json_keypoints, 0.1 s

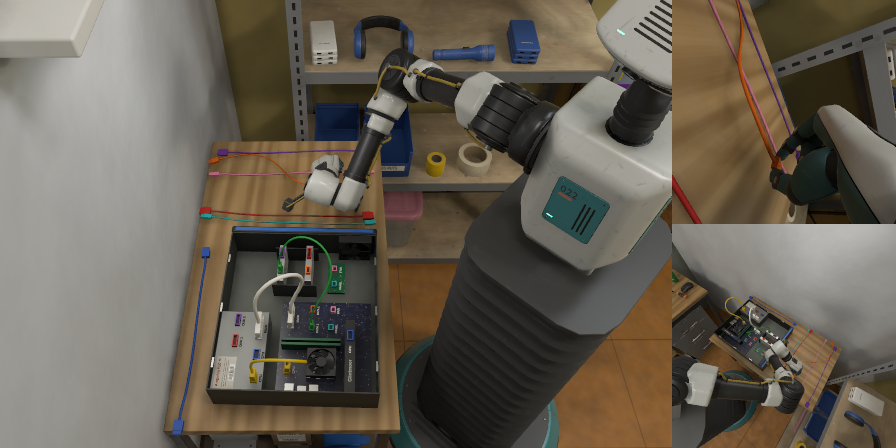R 26 -592 51, -50 7 -86, -42 -89 17, 3, tips 14 33 123, 16 60 125, 7 44 67, -10 41 60, -21 40 54. Base. Camera 735 111 1215, -42 -42 -81, -70 71 0
{"arm": {"points": [86.5, -600.6, 155.0, 31.3, -581.3, 49.5, 21.5, -602.3, 53.4], "thumb": [14.3, 33.5, 123.5], "index": [16.0, 59.9, 125.4], "middle": [6.7, 44.0, 66.8], "ring": [-9.7, 41.5, 59.5], "little": [-21.1, 40.3, 53.8]}, "base": [0.0, 0.0, 0.000]}

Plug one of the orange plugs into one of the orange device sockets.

{"arm": {"points": [118.6, -576.9, 172.0, 78.7, -573.6, 58.4, 70.8, -591.6, 62.4], "thumb": [15.0, 37.0, 122.4], "index": [16.3, 56.0, 124.0], "middle": [6.6, 44.3, 67.4], "ring": [-9.8, 41.6, 59.4], "little": [-20.9, 40.2, 54.1]}}
